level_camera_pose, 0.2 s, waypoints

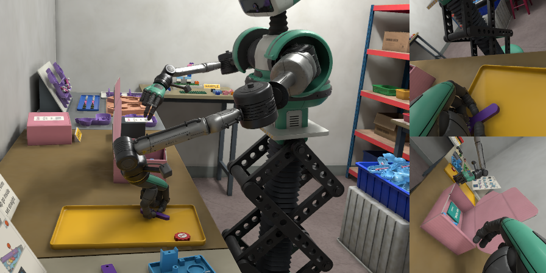R -190 354 1635, -34 89 -32, 1 -34 -94, 50, tips 15 14 124, 24 79 125, 7 80 126, -10 40 66, -21 39 59. L -97 495 1053, 1 100 0, -49 1 -87, 3, tips 18 -33 106, 18 -59 108, 6 -44 69, -9 -40 61, -21 -39 55. Base. Camera 495, 2 25 97, 100 -6 0
R453589659466589468501466406050t500500500i500500500m500500500r500500500l500500500 L476624513501600500451501413003t500500500i500500500m500500500r500500500l500500500 B500500500

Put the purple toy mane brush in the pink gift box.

R452589659466589468501466406050l501500500 L476624513501600500451501413000t500495498i501506498m500500498r500500498l501500499
